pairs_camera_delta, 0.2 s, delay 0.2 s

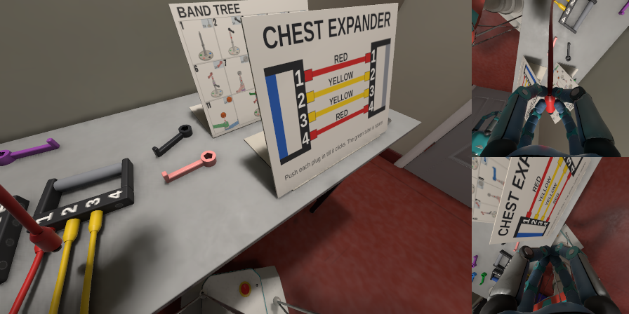R 187 -187 94, -5 53 85, 22 83 -51, 1, tips 0 -7 122, 8 0 123, 0 7 120, -8 0 122. L -121 -204 -12, 14 44 89, -98 20 5, 15, tips 0 11 122, 13 0 122, 0 -17 122, -16 0 122. Base. Head -8 48. Camera 296, 0 -67 -74

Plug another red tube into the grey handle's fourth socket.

R: position x=+0 y=+0 z=+0 grip=-1 thumb thumb_x=+0 thumb_y=+2 thumb_z=-1 index index_x=-5 index_y=+0 index_z=-3 middle middle_x=+0 middle_y=-1 middle_z=-1 ring ring_x=+5 ring_y=+0 ring_z=-3 | L: position x=+28 y=+27 z=-28 rotation rx=-2.2 ry=+0.7 rz=-0.3 grip=-15 thumb thumb_x=+0 thumb_y=-17 thumb_z=-11 index index_x=-24 index_y=+0 index_z=-16 middle middle_x=+0 middle_y=+25 middle_z=-15 ring ring_x=+23 ring_y=+0 ring_z=-15 | base forward=+0 left=+0 turn_left=+0.0 | head pan=+0.1 tilt=+0.0
